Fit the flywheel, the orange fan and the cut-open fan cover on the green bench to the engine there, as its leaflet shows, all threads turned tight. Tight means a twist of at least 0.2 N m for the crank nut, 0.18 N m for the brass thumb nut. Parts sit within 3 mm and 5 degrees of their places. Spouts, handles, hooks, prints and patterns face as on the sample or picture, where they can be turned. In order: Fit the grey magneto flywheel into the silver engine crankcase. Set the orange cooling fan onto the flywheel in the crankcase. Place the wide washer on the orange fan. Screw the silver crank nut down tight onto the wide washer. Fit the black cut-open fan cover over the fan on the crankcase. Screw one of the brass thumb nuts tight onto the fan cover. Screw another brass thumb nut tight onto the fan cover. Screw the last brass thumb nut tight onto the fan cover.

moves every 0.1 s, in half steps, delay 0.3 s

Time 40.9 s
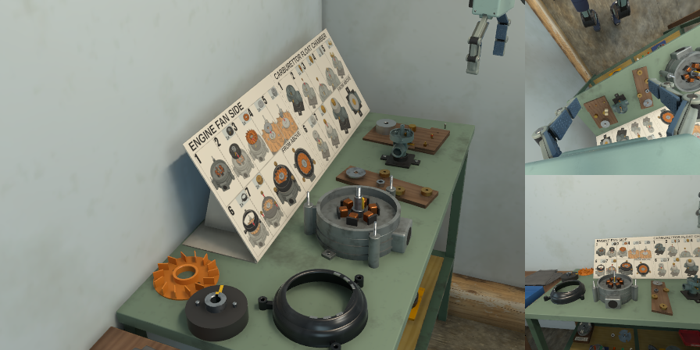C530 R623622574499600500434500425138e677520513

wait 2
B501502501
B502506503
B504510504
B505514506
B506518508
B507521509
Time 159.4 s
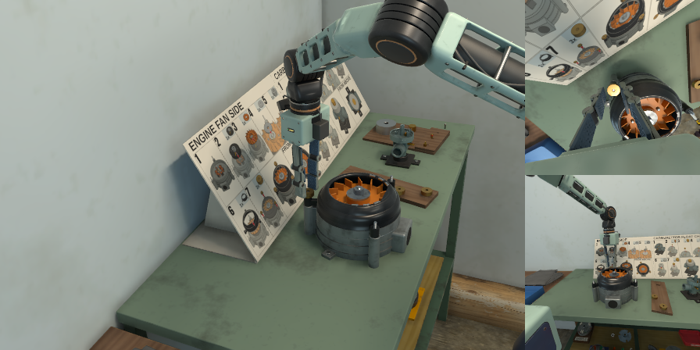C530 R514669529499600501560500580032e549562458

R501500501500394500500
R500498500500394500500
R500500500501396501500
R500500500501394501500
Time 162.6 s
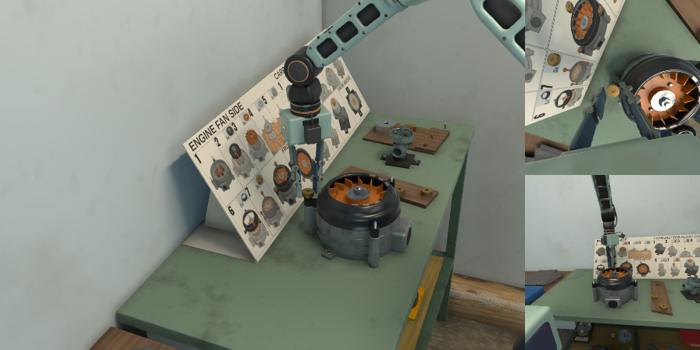C530 R515670529499600500596501528032e580550497

R499500499500506500500
R499500499500544500500
R499500499500584500500
R499500499500602500500
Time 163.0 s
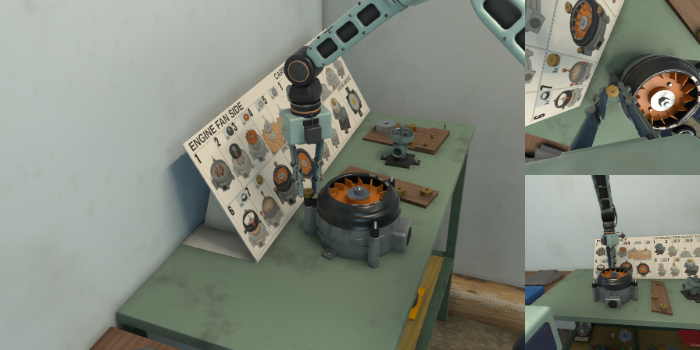C530 R515670529499600500596500527026e580550497

R499500499500608500500
R499500499500608500500
R497500497499606501500e477496467
R497500497499608501500
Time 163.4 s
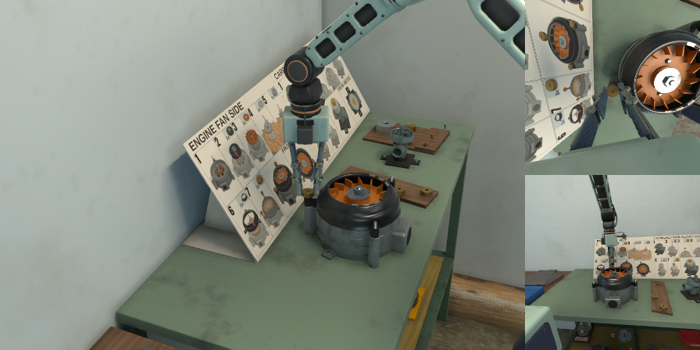C530 R515670529499600500597501477025e577549493

R496500498500606500500
R496498498500606500500
R497498500500608500500
R497498500500606500500
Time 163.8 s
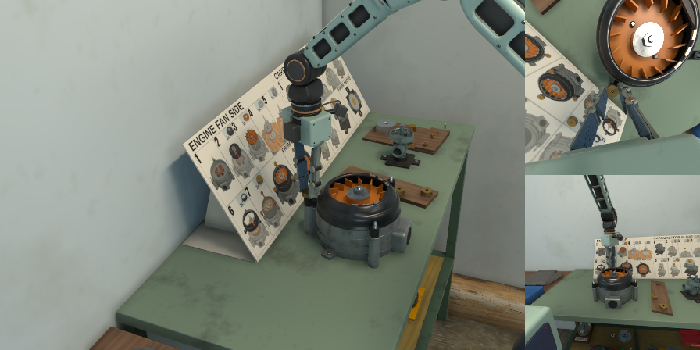C530 R515670529499600500543501410025e571549485

R497498500500606500500
R497498500500608500500
R497498500499606501500
R497498500499606501500
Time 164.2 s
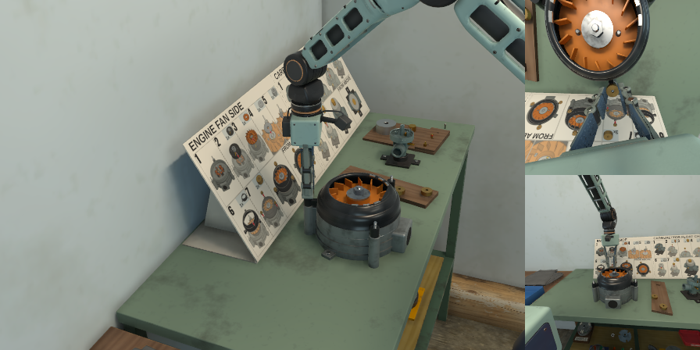C530 R515670529499600500466500406025e567549479

R497498500499606501500
R497498500499606501500
R499498501499606501500
R499498501499606501500
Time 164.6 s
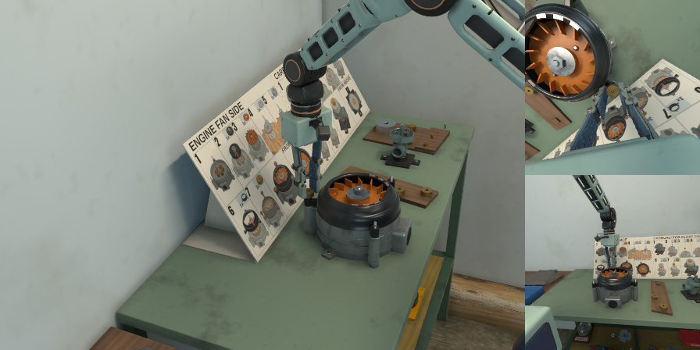C530 R515670529499600501409500459025e562551474

R499498501500608500500
R499498501500606500500e477516470
R499498501500606500500
R499498501500606500500
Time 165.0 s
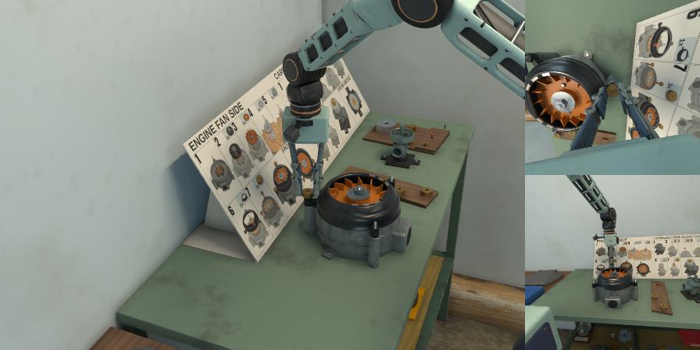C530 R515670529499600500404499526025e559553470

R500498500500604500500
R500498500500606500500
R500498500500606500500
R500498500500606500500
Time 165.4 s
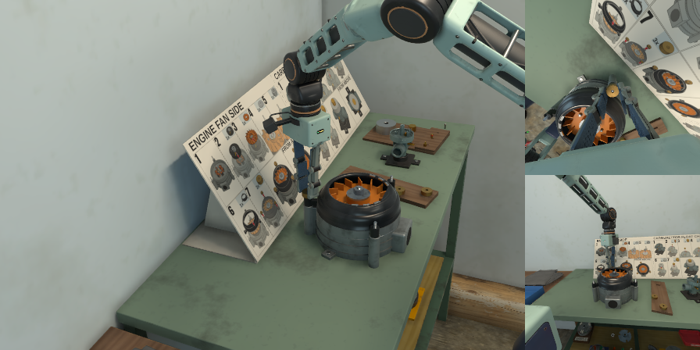C530 R514670529499600500452499588025e554557465

R500500500500462500500
hold
hold
R501500499500490500500
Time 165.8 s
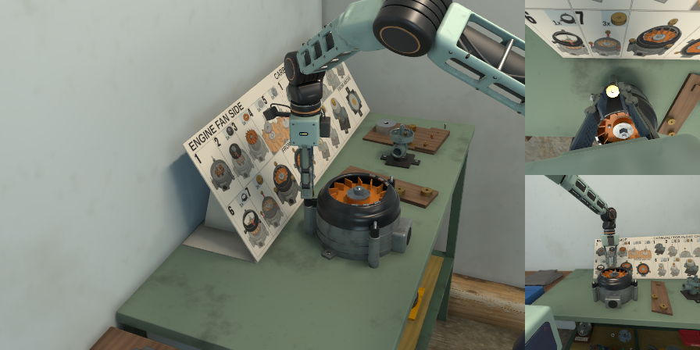C530 R514670529499600500526500597026e551560460

hold
R501500499500504500500
R503498500500512500500
R503498500500516500500
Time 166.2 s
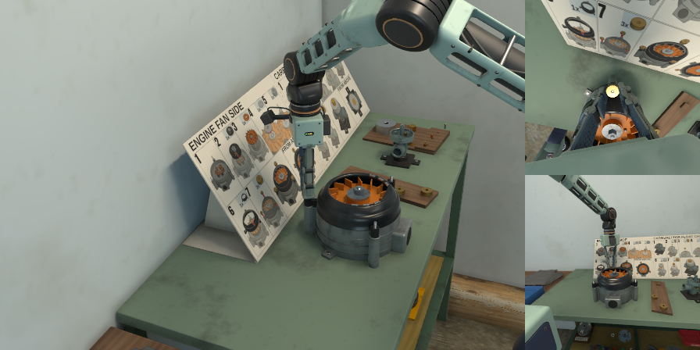C530 R514670529499600500491500600025e553558462

hold
hold
R503498500501506499510
R503498500501506499507
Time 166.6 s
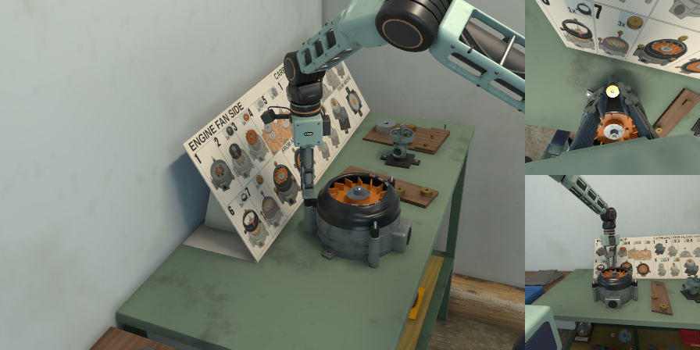C530 R514670529499600500496500600025e552558462

R503498500500504500500
hold
R500500500
hold
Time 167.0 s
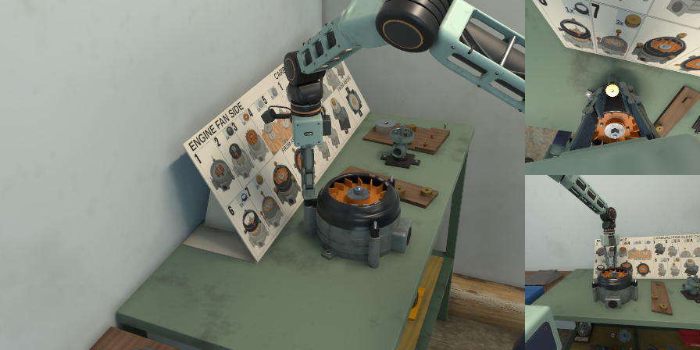C530 R515670529499600501498499600033e552559462

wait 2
R501484501
R510466504500498500500
R532456516500490500500
R559460530500482500500
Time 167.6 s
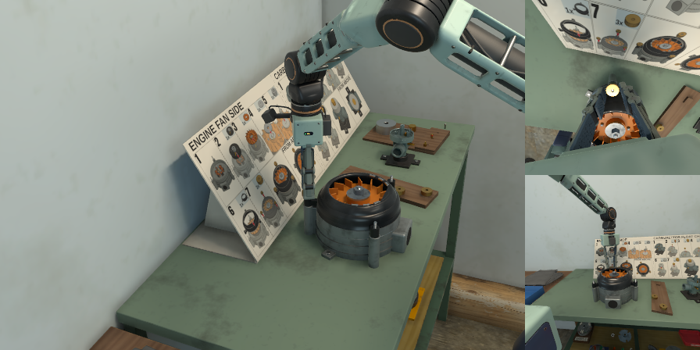C530 R515670529499600500499500600033e553558462

R580472543499474499500
R588484546499468499500e532474531
R591492546499466499500
R592496545501466499500
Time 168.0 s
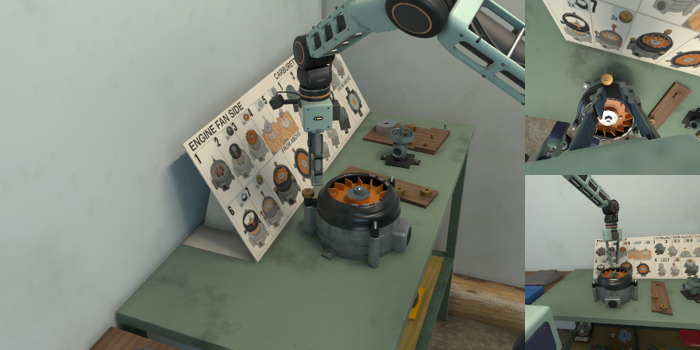C530 R521662533499600501492499600033e557552463

R592500548501466499500
R592502548499466499500
R591510546499466499500
R587518545500466500500
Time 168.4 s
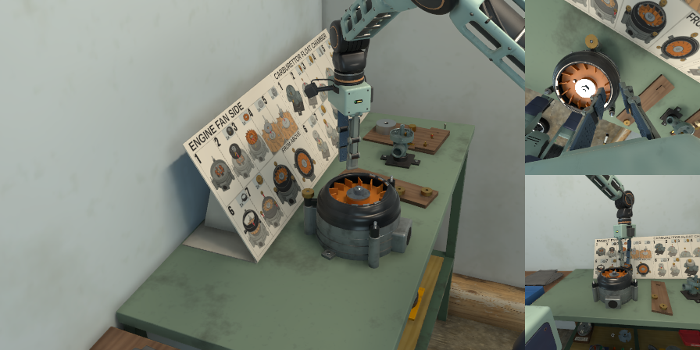C530 R543660544499600501464499593033e567545473

R582536543501464499500
R573554539501466499500
R557570528500468500500
R542578521500472500500
